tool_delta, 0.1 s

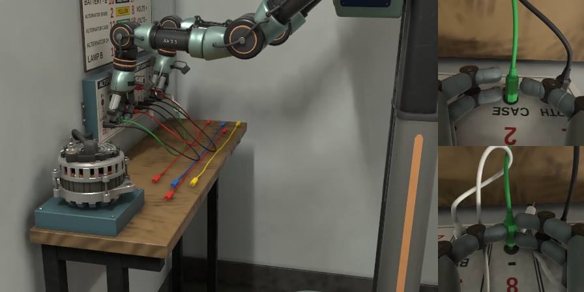R -191 371 1691, -20 98 4, -19 0 -98, 6, tips 0 -12 130, 12 11 131, -12 10 131. L -264 370 1390, -14 99 4, -23 0 -97, 17, tips 0 18 130, 12 -17 130, -12 -17 130. Base. Camera 501, 0 30 95, 100 -1 0

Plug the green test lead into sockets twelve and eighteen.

R487500500500501500494t500517488i500485491m500485491 L500500500500500500499t500500499i500500500m500500500 B500500500
